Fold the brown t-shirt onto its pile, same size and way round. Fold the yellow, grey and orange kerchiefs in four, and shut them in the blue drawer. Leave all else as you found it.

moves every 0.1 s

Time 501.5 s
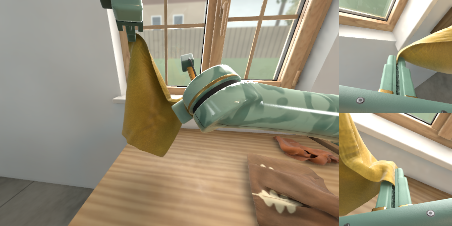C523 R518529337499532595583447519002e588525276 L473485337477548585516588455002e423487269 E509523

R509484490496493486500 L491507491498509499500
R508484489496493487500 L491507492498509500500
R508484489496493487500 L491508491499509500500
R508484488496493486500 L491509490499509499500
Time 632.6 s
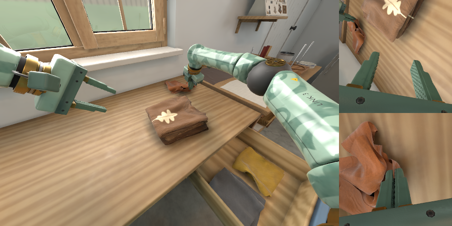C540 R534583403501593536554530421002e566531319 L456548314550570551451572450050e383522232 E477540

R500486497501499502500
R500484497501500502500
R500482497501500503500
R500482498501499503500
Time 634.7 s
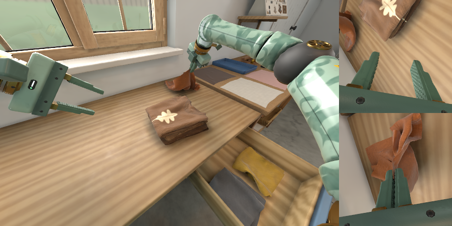C540 R531555402485585550549550429002e577521315 L449546309555571545460569439050e380524227 E477540

R495467500507499506500 L489497490493497494500
R494467501507499507500 L489497490493498494500
R494466501508499507500 L489497490492498494500
R494466500508499506500 L490496491492497495500
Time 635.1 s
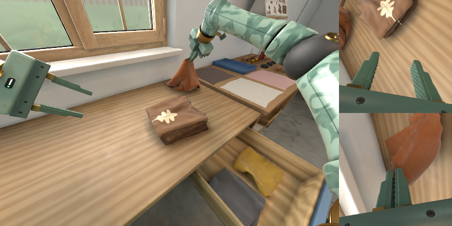C540 R529541403477578558544562435002e580518313 L445545305559570539469565431050e378525223 E477540

R494466500508499506500 L490497491493497495500
R494466501508499507500 L489497491493497495500
R492466500508499507500e502492496 L489497491492498494500
R492466499508499507500e502489496 L490497492492498494500
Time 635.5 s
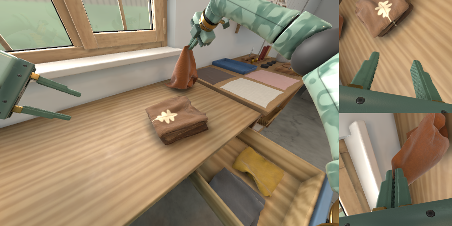C540 R527529403470570565540571442002e581515312 L441544302562570535476560424050e377526220 E477540

R491466499509499506500 L491497492493497494500
R491467499509499507500 L491497491493497494500
R491467498508499507500 L490497492493497495500
R492467497508499506500 L491498491492498495500
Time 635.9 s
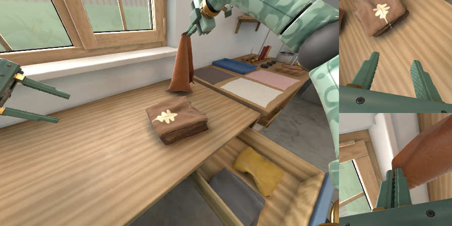C540 R523514403462557573532582452002e582512311 L436543298568567530485552416050e375528217 E477540

R491468496507500505500 L491498492492498494500
R491468495506500505500 L490498492492497494500
R490466494506500505500 L490498491492497494500
R490466493506500504500 L491498491492497494500
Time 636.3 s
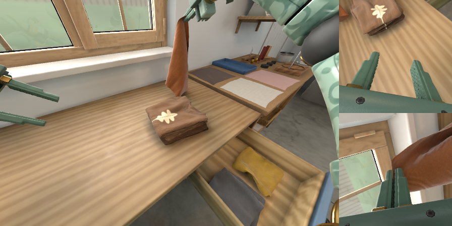C540 R519502402459549577527587459002e580509310 L432543295572565526492544411050e375529215 E477540

R488467492506500504500 L491498492492497494500
R487467492506500504500e493488495 L490499492492497494500
R486469491506500504500e493487495 L491499492492497494500
R486470490506500504500 L491498491492497494500
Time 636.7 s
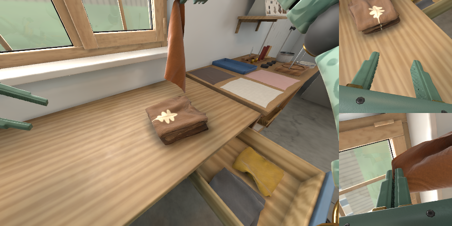C540 R514488399456540581522592467002e577503308 L429542292577561522500534406050e374530212 E477540

R485472490506500504500 L492497492492498494500
R485475489506500504500 L492498493492498494500
R484480489504501503500 L493499494493498495500
R484482487502501502500 L493499494494498496495
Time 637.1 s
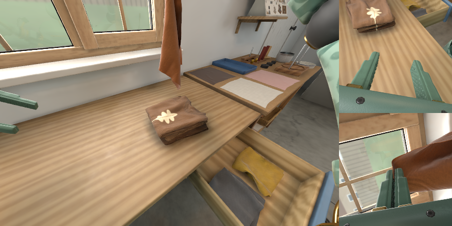C540 R507477394455531584517595474002e574500307 L425542289581555518507521403050e373532210 E477540

R483483485501502501500 L494498493495498496500
R483484484500502500500 L494498493495498496500
R482485483500503500500 L494498494495498496500
R480485481499503501500 L494499495496498497495
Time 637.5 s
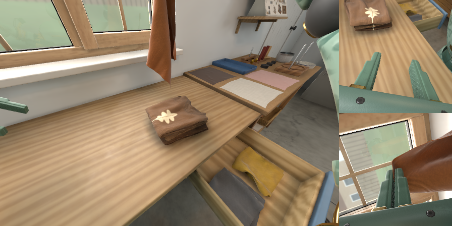C540 R499470388457530585515595474002e568495305 L422541286584552516511513401045e372533208 E477540

R479487480e484484490 L495499494496499497500
R479488479500502500500e484486490 L495498494495499497500e500498495
R478489477500502500500e483490493 L496498495495498496500
R477491477499502501500e482494495 L496498495496498496495
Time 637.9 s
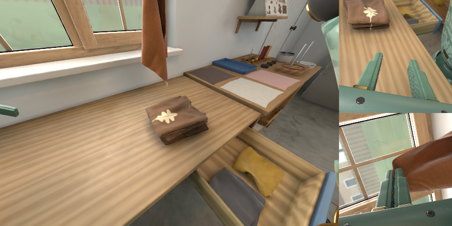C540 R490465380460531586514595473002e561490301 L420541284586548515514506401040e372532206 E477540

R479493478499502501500e483494495 L496499495496499497500
R482495481500502500500e486495495 L497499497496499498500
R487496485500501500500e489496497 L499498498497499498500
R491498489500501500500e492499499 L499498498
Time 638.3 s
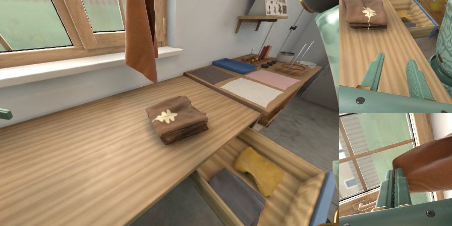C540 R483463372462531587513595471002e555488299 L419540283588546514515501401035e372532205 E477540

hold
R499500498 L500500499
hold
hold
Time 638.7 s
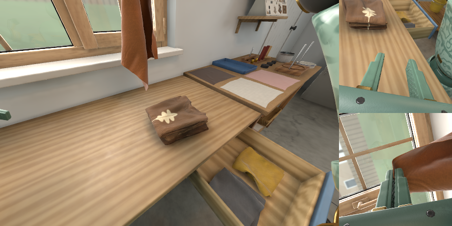C540 R481463371462532587513595471002e554488299 L418540282588545514516500401035e372533205 E477540

hold
hold
hold
B500501507
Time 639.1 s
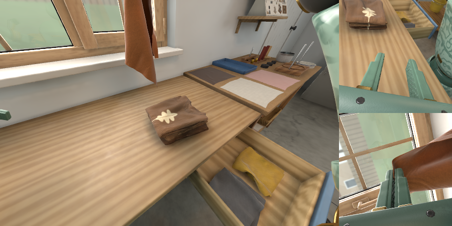C540 R481463371462532587513595471002e554488299 L418540282588545514516500401035e372533205 E477540

B500504523
B499507541
B499510552
B499510553
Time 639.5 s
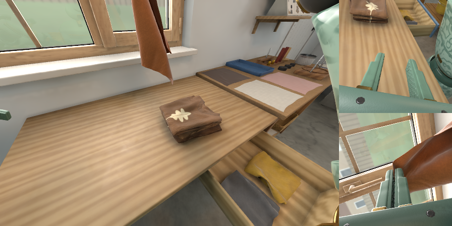C540 R481463371462532587513595471002e551488299 L418540282588545514516500401035e371533202 E477540

B499508545
B500505528
hold
hold
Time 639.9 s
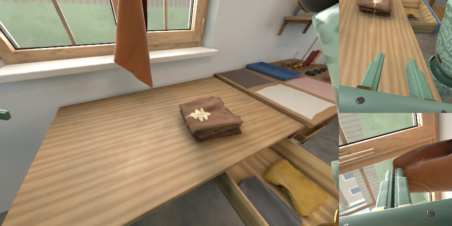C540 R481463370462532587513595471002e554488299 L418540283588545514516500401035e372533205 E477540

hold
hold
hold
hold
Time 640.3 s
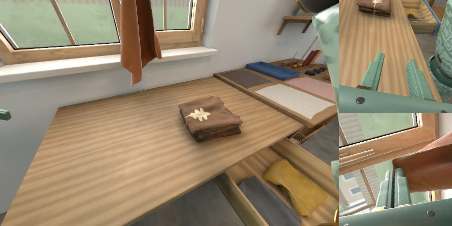C540 R481463371462532587513595471002e554488299 L418540283588545514516500401035e372533205 E477540

hold
hold
hold
hold
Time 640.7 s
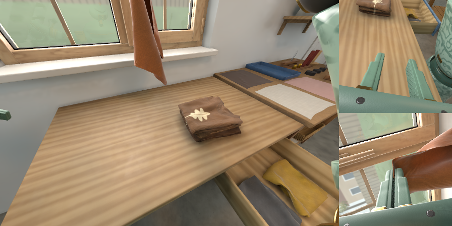C540 R481463371462532587513595471002e554488299 L418540282588545514516500401035e372533205 E477540

E508492
E531469
E560439
E581418
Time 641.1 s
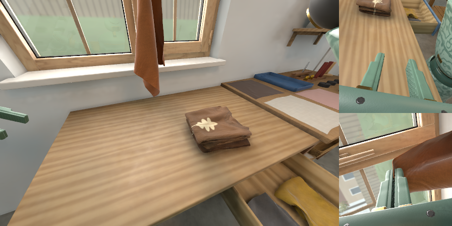C534 R495465371471532590510595470002e561490292 L424543290589545505506500400035e371535217 E483534

E582418
E560441
hold
hold
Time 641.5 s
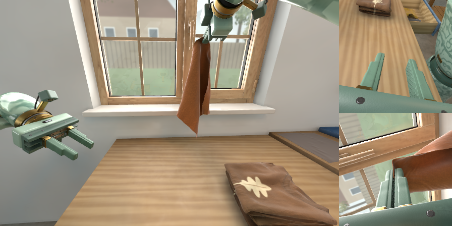C518 R537473366497532595501595468002e578498272 L446550308587545480477500403035e374543253 E499518

hold
hold
hold
hold
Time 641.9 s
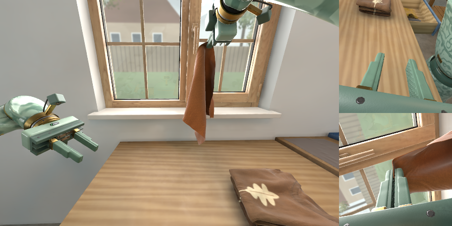C517 R539473365499532595500595468002e579498271 L447551309587545479476500403035e374543255 E500517

hold
hold
hold
hold
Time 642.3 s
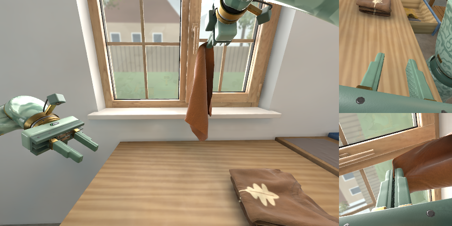C517 R539473365499532595500595468002e579498271 L447551309587545479476500403035e374543255 E500517

hold
hold
R498499496 L501499501
R495500493500500500500 L502499503500500499500
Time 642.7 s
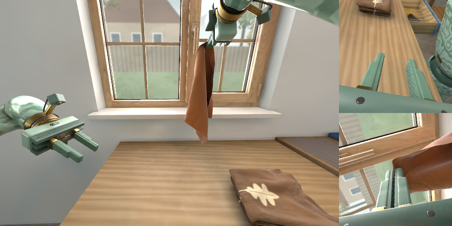C517 R539473365499532595500595468002e579498271 L447551309587545479476500403035e375543256 E500517

R492500489 L503499505500499497500
R490501487499500500500e499502503 L504499506499499497500
R488501484 L505498507499499496500
R487502482499500500500e500501501 L506498509499499496500
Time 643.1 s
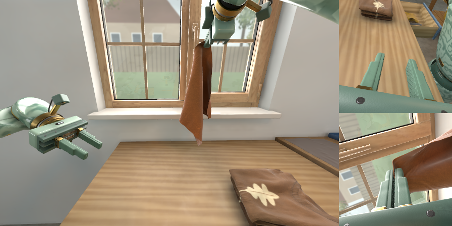C517 R535474360499533594500594467002e579498271 L449551312589541479477500403035e376544258 E500517

R486501479499500500500e499499500 L507498510499499496500
R487501479498500500500e498499500 L508498509499499496500
R488502479e499499500 L509498509499499495500
R489502479499500499500e499501501 L509498509499499495500
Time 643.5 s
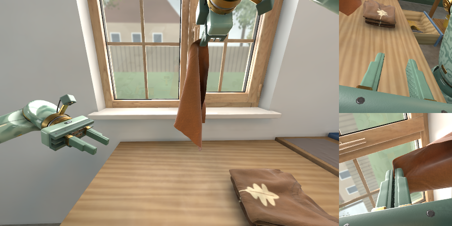C517 R529475352499535594500594465002e579498271 L452550316591535480478500402035e378545261 E500517

R490502479499500499500e499500500 L509499509499499496500
R491502479498500500500e499500500 L510499509499499496500
R492502479e499500501 L510498508500499496500
R492502478499500500500e500499499 L511498507500499496500
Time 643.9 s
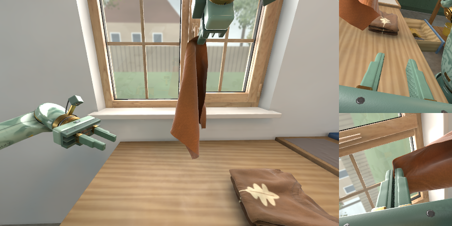C517 R525476343499536593500593464002e579498271 L456550320593529480479500402035e381546265 E500517

R493503478499500500500 L512499508499499497500
R493503477498500500500e500496497 L513499508499499497500
R494502477e499498499 L514499508500499497500
R494503477e499497498 L514499507500500497500
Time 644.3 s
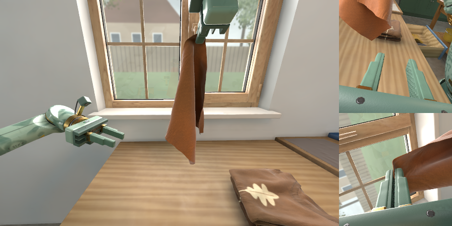C517 R522477335499538592500592462002e579497270 L461550323595526481480500402035e384548268 E500517

R495503477499500500500e500497497 L514500507499500497500
R496503477498500500500e499498498 L515499507499499497500
R497503478e500497497 L515499506499499497500
R497503481499500500500 L513500505500499498500
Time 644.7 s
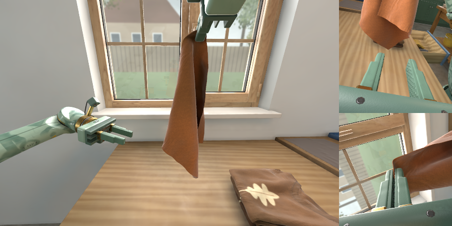C517 R520479325499540592500592460002e580496268 L467549327596521481481500402035e387549272 E500517

R498501486499500500500 L510500504500499498500
R499501490 L507499503
R500500494
hold
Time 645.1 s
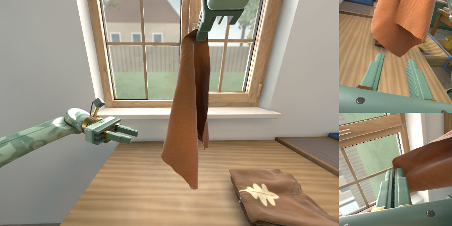C517 R519480320499541591500591459002e581495266 L471550329596519482481500402035e389550274 E500517

R500499499
hold
hold
hold
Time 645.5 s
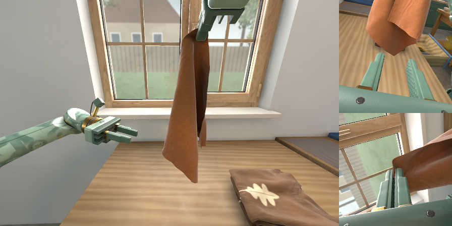C517 R519480320499541591500591459002e581495266 L471550329596519482481500402035e389550273 E500517

hold
hold
hold
hold
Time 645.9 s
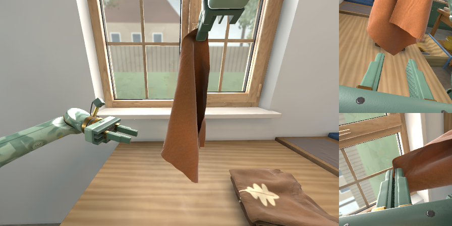C517 R519480320499541591500591459002e580495266 L470550329596519482481500402035e389550273 E500517

hold
hold
hold
hold
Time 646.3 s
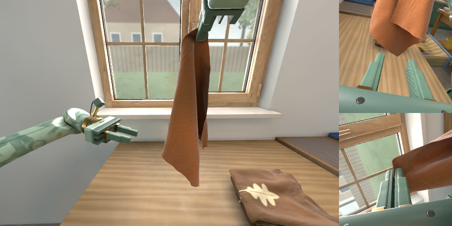C517 R519480320499541591500591459002e580495266 L470550329596519482482500402035e389550273 E500517

hold
hold
hold
hold
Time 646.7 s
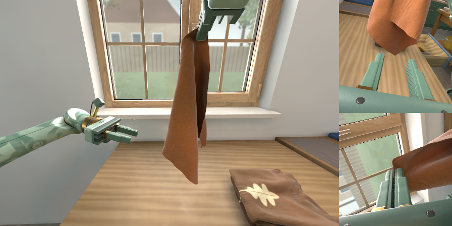C517 R519480320499541591500591459002e580495266 L470550329596519482482500402035e389550273 E500517

hold
hold
hold
hold
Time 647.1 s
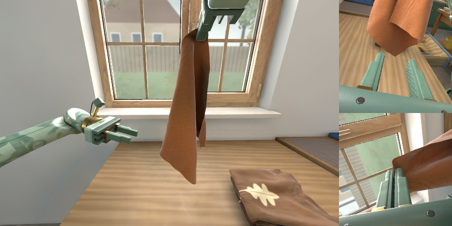C517 R519480320499541591500591459002e580495266 L470550329596519482482500402035e389550273 E500517

hold
hold
hold
hold
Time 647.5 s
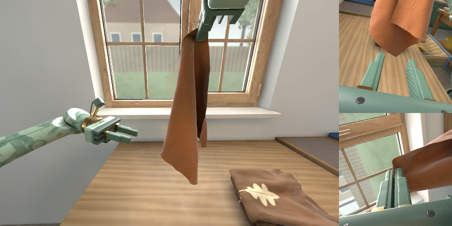C517 R519480320499541591500591459002e580495266 L470550329596519482482500402035e389550273 E500517

hold
hold
hold
hold
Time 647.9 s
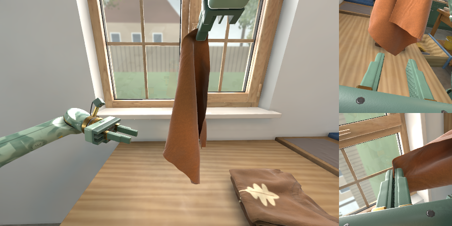C517 R519480320499541591500591459002e580495266 L470550329596519482482500402035e389550273 E500517

hold
hold
hold
hold
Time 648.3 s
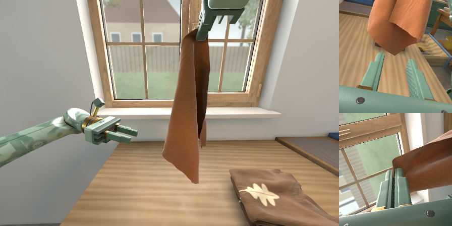C517 R519480320499541591500591459002e580495266 L470550329596519482482500402035e389550273 E500517

hold
hold
hold
hold
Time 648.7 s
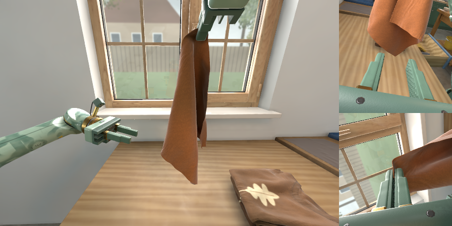C517 R519480320499541591500591459002e580495266 L470550329596519482482500402035e389550273 E500517

hold
hold
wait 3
R500499499500499500500
R500499499500497500500 L500499499500501500500
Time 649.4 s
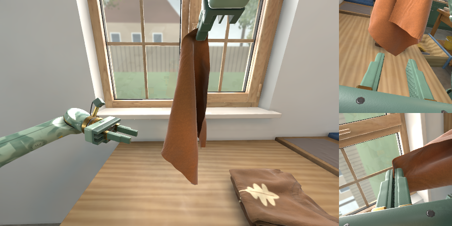C517 R519480320498541591501591459002e581495266 L470550329596519482482500402035e389550273 E500517

R500499500500494500500
R501500501500492500500 L501499499500501499500
R501499500500491500500 L501499498500502499500
R501499500500490500500
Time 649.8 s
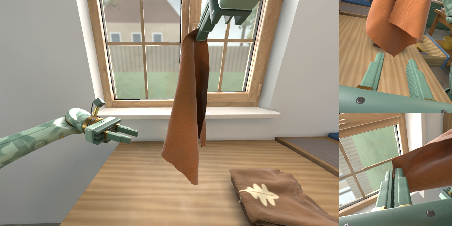C517 R520480321489541591505591459002e584498269 L471550328596518480480500402035e390550274 E500517

R501499500500489500500 L500498498500502500500
R501500501500489500500 L500498498500502500500
R501499501500489500500 L501499498500502499500
R500499501500489500500 L501499498500502499500
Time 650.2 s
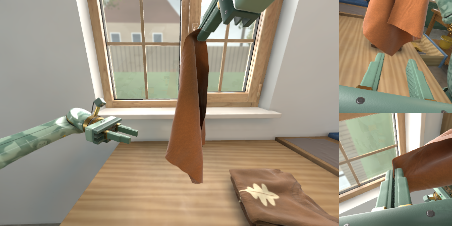C517 R520479321473541587512591461002e587504272 L471549328596517477477500403035e390550275 E500517

R501499500500489500500
R501499500500489500500 L501498498500502500500
R500499500501489500500 L501499498500502500500
R500499500501489500500 L501499498500502500500
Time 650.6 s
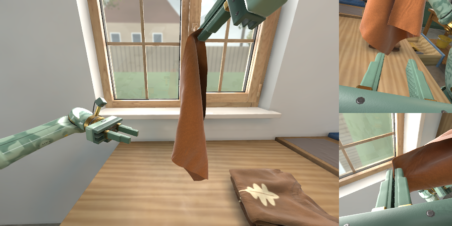C517 R520480322460541582518591464002e590509275 L471549327595517474474500403035e392550276 E500517

R501499500500489500500 L501499498500502499500
R501499500500489500500 L501498497500502499500
R500500500500489500500
R500500500500489500500 L501499497500502500500
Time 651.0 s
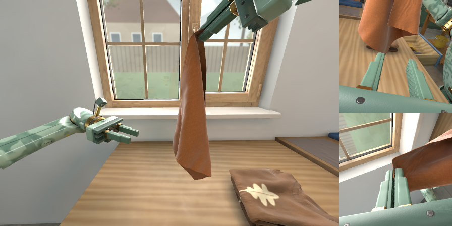C517 R520480323447541575524591467002e592514277 L471549327595516472472500404035e392550276 E500517

R500499500500489500500
R500499500500489500500 L501499498500502499500
R500499500500489500500 L501498498500502499500
R500499500500489500500 L501498497499502499500
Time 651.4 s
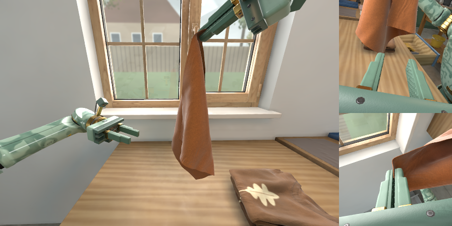C517 R520480323436541565529591471002e592518279 L472548326594515469469500405035e393550277 E500517

R500499499500489500500 L502498497499502500500
R500499499500489500500 L502499497500502500500
R501499500500489500500 L503499497500502500500
R501499500500489500500 L503499496500502499500
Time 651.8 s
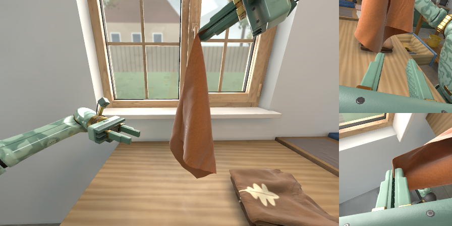C517 R521479323426541554533591476002e591520281 L473548325593515467466499406035e394550278 E500517

R501500500500489500500 L503499496500502499500
R500499499501489500500 L503499496500502499500
R500499499500489500500 L504498496500502500500
R501499499500489500500 L504498495500502500500
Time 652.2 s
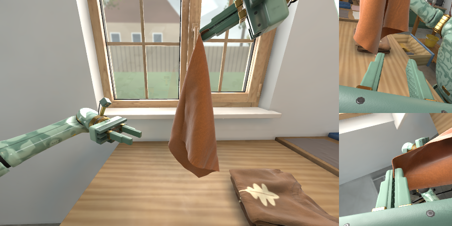C517 R521480323420541543536591481002e590522283 L474548324592514464464500407035e395550278 E500517

R501499500500489500500 L505498495500502499500
R501499500500489500500 L505499496500502499500
R500499500500489500500 L505499496500502500500
R500499499500490500500 L505499495500502500500
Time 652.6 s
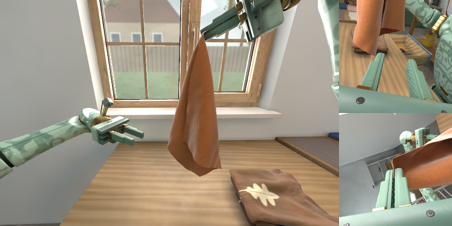C517 R521480324414541530538591486002e587522284 L476548322591513461461500408035e396550279 E500517

R501499499501489500500 L505498495500502499500
R501499499501489500500 L505499495500502499500
R501500500500490500500 L505499495
R501499500500492499500 L504499496500501500500
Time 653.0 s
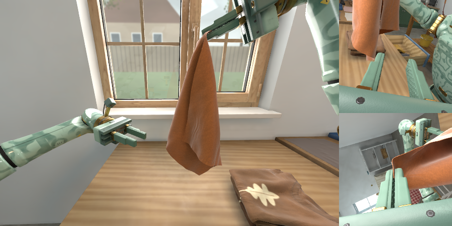C517 R521480324410540516540591493002e584521284 L478547321590512459459500409035e397551279 E500517

R500499499500494499500 L503499497500501500500
R500499499500496500500 L502499497
L501499498500501500500
hold
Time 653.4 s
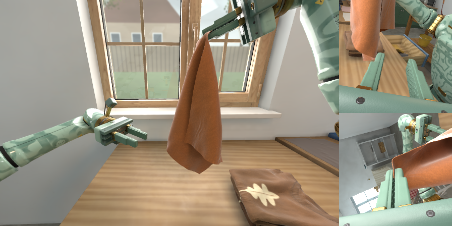C517 R522480324409541510540591495002e582520284 L479547320590512458457500410035e397551280 E500517

hold
hold
hold
hold
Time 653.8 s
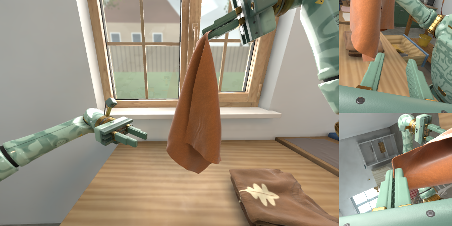C517 R521480324409541510540591495002e582520284 L479547320590512458457500410035e397551280 E500517

hold
hold
hold
hold
